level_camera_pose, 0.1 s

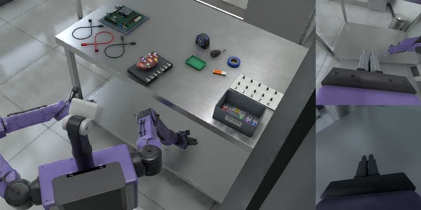R 286 1660 1141, 82 53 23, 26 2 -96, 8. L -267 1242 1065, 54 53 66, 77 1 -63, 8. Camera 1913, 3 76 65, 100 -4 0
R571915535582553523526502404008 L433811516554553566577501437008

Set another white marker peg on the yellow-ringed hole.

R561915524586545524524505403000 L433811516554553566577501437009
